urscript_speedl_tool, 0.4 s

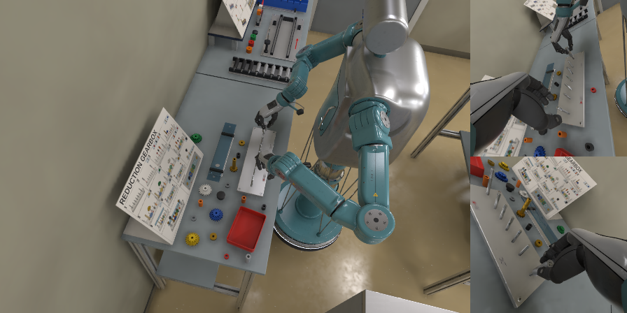R 188 1094 918, -3 100 -3, -98 -4 -20, 9, tips 15 31 124, 22 53 126, 4 57 125. L 164 1001 621, 0 100 0, 45 0 -89, 34, tips 15 -22 124, 21 -71 125, 4 -72 125. Base. Camera 1180, 4 82 56, 100 -5 0

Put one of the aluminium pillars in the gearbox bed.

speedl(in_tool([-0.001, -0.004, 0.056, 0.00, 0.00, 0.00]), a=5) # right
rq_move(255) # right
set_thumb([0.000, 0.000, 0.000]) # right
set_index([0.000, 0.000, 0.000]) # right
set_middle([0.000, 0.000, 0.000]) # right
speedl(in_tool([0.000, 0.000, 0.000, 0.00, 0.00, 0.00]), a=5) # left
rq_move(163) # left
set_thumb([0.000, 0.000, 0.000]) # left
set_index([0.000, 0.000, 0.000]) # left
set_middle([0.000, 0.000, 0.000]) # left
set_base([0.000, 0.000, 0.000])
